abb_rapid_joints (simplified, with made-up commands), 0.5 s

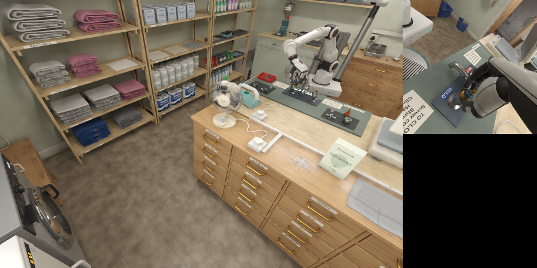R joints 42 28 78 -10 118 -167, 512 -271 984, 1 -1 -100, 12 99 -1, 35, tips 21 38 177, 34 94 178, 9 94 178, -15 58 94, -30 55 84. Torso joints 436. Base. Camera 2167 -426 1662, -69 -29 -66, -40 91 2
MoveAbsJ [41.6,28.1,77.5,-10.2,118.2,-167.4], v10, fine, tool0;
g_MoveTo 34.7;
Set_thumb [21.0,38.3,176.6];
Set_index [33.8,94.3,178.2];
Set_middle [9.0,94.2,178.2];
Set_ring [-14.6,57.6,93.7];
Set_little [-30.4,55.3,84.5];
Set_torso [436.3];
Set_base [0.0,0.0,0.0];

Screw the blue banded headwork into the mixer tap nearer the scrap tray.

MoveAbsJ [41.4,28.3,77.2,-10.3,118.3,-166.6], v10, fine, tool0;
g_MoveTo 13.1;
Set_thumb [21.1,39.5,176.8];
Set_index [33.9,89.8,178.4];
Set_middle [9.0,88.2,178.2];
Set_ring [-14.6,57.6,93.3];
Set_little [-30.0,55.4,84.5];
Set_base [0.0,-0.1,0.0];
